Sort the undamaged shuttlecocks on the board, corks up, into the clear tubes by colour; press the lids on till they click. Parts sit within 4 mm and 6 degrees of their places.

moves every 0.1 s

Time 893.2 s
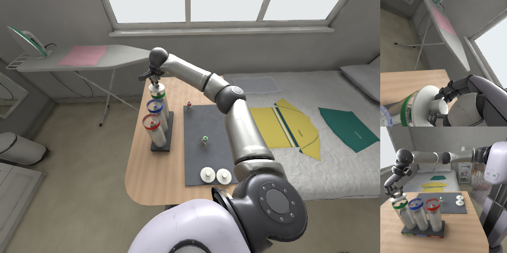C557 R457608382500600499447501585019t513523604i520554605m505555605r492534553e533574322 E479557

hold
hold
hold
hold
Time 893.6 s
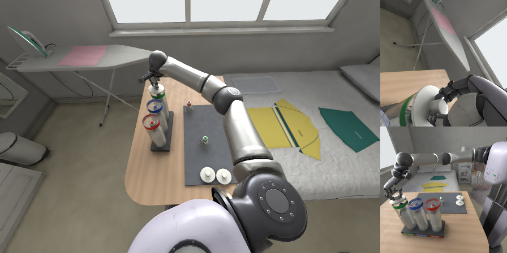C557 R456610383500600500447500585019t513523604i520554605m505555605r492534553e531574322 E479557

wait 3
R500499497
hold
R500498497
hold
hold
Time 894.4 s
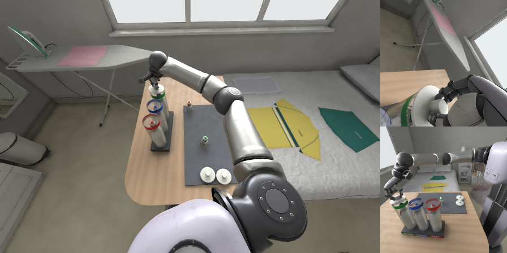C557 R457610383500600500447500585019t513523604i520554605m505555605r492534553e532575322 E479557

hold
hold
R499499497505500495500
R499499496510500491500
R498501496510500491500
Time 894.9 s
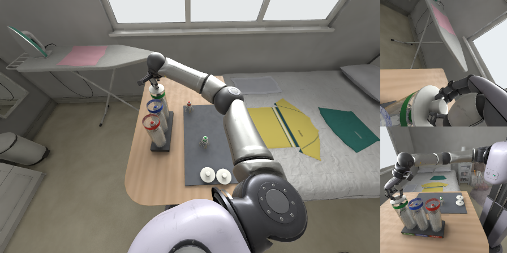C557 R457610382504600504447499585019t513523604i520554605m505555605r492534553e532574322 E479557

R499503497
R500505498
R500506499
R500506499
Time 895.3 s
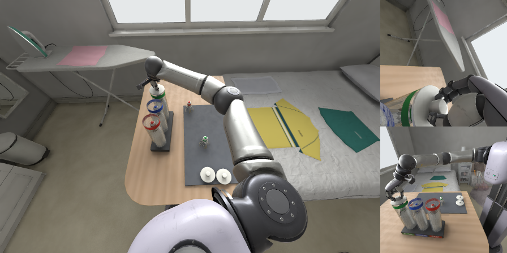C557 R457612382508599509447496585019t513523604i520554605m505555605r492534553e531574322 E479557

R500505499
R499503498
hold
hold
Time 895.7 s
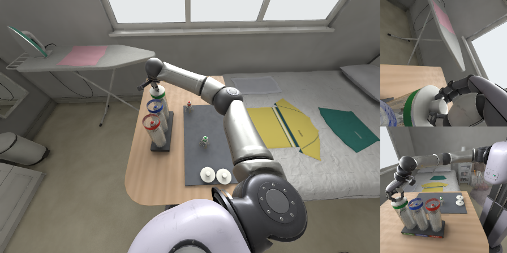C557 R457613382509599509447496585019t513523604i520554605m505555605r492534553e531575322 E479557

hold
R500506498
R500512498
R500517499
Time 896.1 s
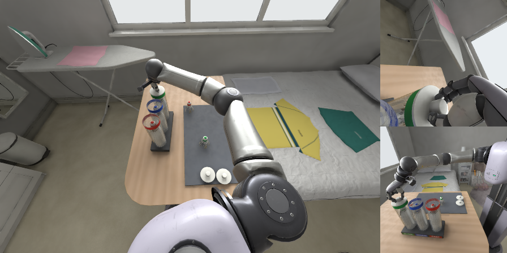C557 R456614383508599510447496585019t512523604i520555605m505555606r492534553e531575322 E479557

R500522499t501502500i499498500m500497499r500501499
R500522500
R500521500
R500514500
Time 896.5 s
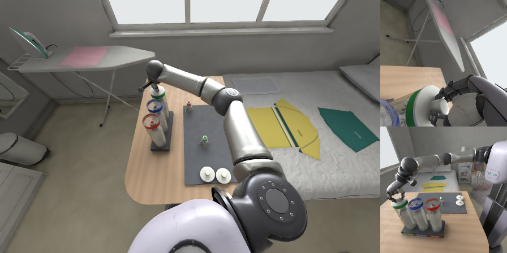C557 R456614384507599511447494585019t512524603i520555606m505556606r492535552e531576324 E479557

R500507501e500504500
R500501501e500502500
R500496500
R500492499
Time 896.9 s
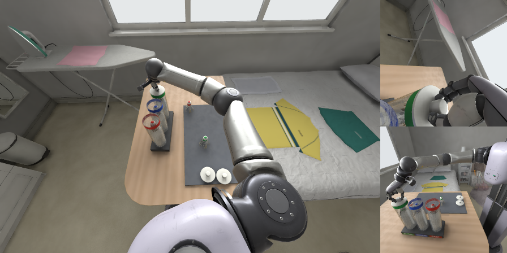C557 R457613382508599509447496585019t512523604i520554606m505555606r492535552e532575322 E479557

R500489499t500503500m500498500
R500489498
hold
hold
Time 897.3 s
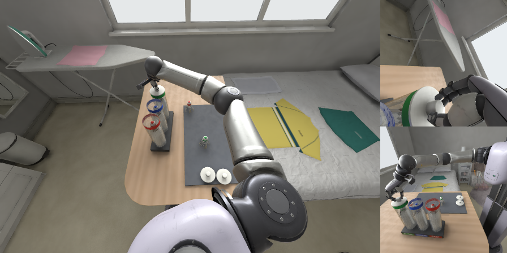C557 R457611382509599509447497585019t513523605i520555606m505556606r492535552e532574322 E479557

hold
hold
R500494498t500502499i500499499m500499499
R501490498t500501500i500501500m500501500
R505483497t500498500i500502500m500502500
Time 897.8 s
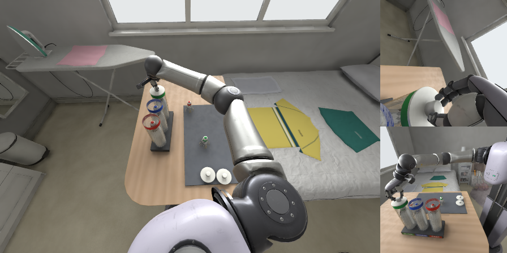C557 R457610382508599509447496585019t513523604i520555606m505556606r492535552e532573322 E479557

R512479495t500497500i500503500m500503500
R529483490499497501500t500492500i500508500m500508500r500500501
R544491484497495502500t500489500i500511500m500511499r500499502
R557503477496492502500t500491500m500508499r500499503
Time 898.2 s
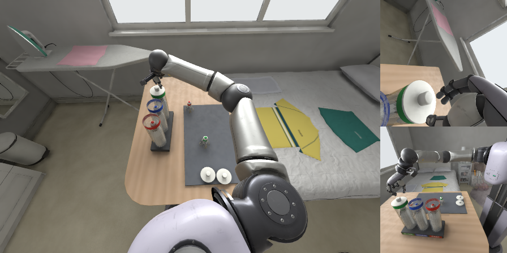C557 R464605380507599509446496584033t513517605i520562606m505563606r492535553e540572322 E479557

R561512471495491503500e571513487
R560520465495490503500t500498500i500501500e572517480
R557525462494489503500
R553529459495489503500
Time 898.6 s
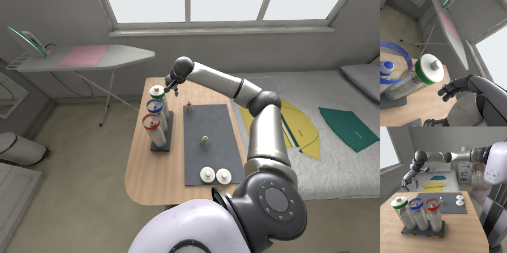C557 R482610371503600505437498578042t512512605i520567606m505567605r492534555e562576317 E479557

R551532457495489503500
R547534455496490502500
R544535452497490501500
R541536450498490501500
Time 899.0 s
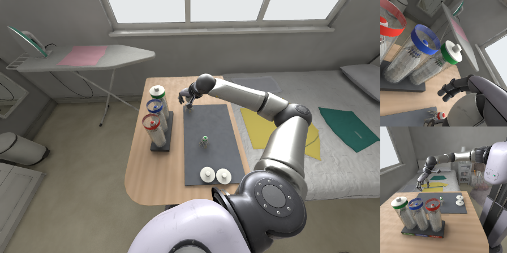C557 R497621358500600501429500570042t512512605i520567606m505567605r492534555e580578306 E479557

R538537448499489500500
R535537447500489500500
R532537445500489500500
R529537444499490500500
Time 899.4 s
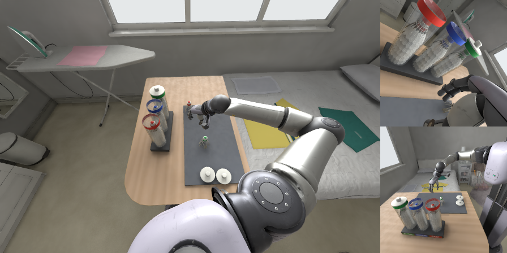C557 R509632342500600501421500562042t512512605i520567606m505567605r492534555e593577293 E479557

R526537443499490500500
R523537442499490500500
R521538441500489500500
R518538440500489500500
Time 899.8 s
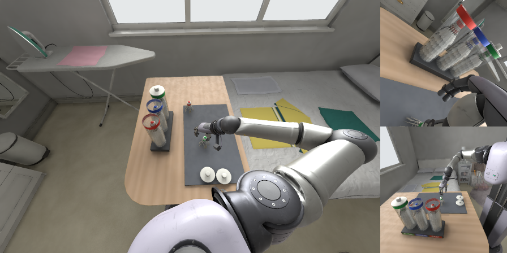C557 R517644324500600500415500553042t512512605i520567606m505567605r492534555e600574282 E479557

R516538439500489500500
R514538438499490500500
R511538438499490500500
R508537441499490500500
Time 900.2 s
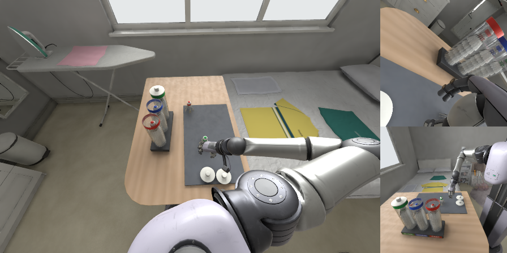C557 R523656305500600500410500543042t512512605i520567606m505567605r492534555e603572276 E479557

R506535446500491500500
R504529456500493500500
R503523467
R502515480
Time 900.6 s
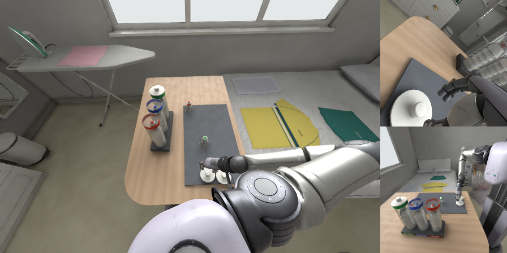C557 R525666291500600500406500535042t512512605i520567606m505567605r492534555e603574276 E479557

hold
hold
R499501499
hold
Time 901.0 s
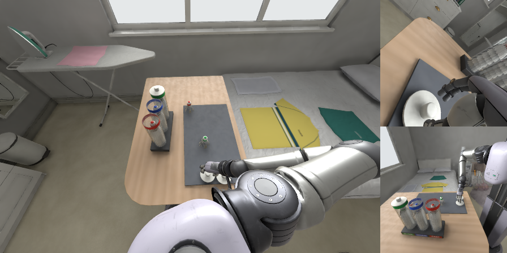C557 R525668288500600500406500535042t512512605i520567606m505567605r492534555e602575276 E479557

hold
R498508500t500505500i500495500m500496500
R498515500t500506500m500495500
R498520499i500494500m500495500
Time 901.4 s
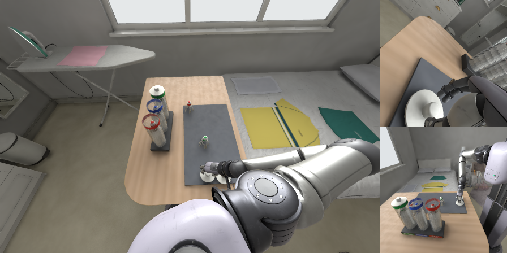C557 R525671288500600500406500535034t513516605i520562606m505563605r492534555e602576278 E479557

R498519499t500505500i500494500m500495500
R499513499t500505500i500494500m500495500
Ri500493500m500495500
R499502500t500505500i500493500m500495500
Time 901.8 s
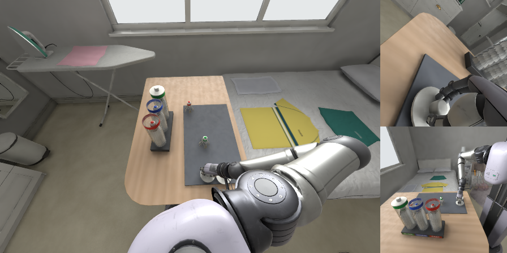C557 R525675288500600500406500535023t513521605i520555606m505558605r492534555e600579281 E479557

Rt500505500i500493500m500495500
Rt500505500i500493500m500495500
Rt500500499i500498499m500497500
Rt500504499i499497499m500499499
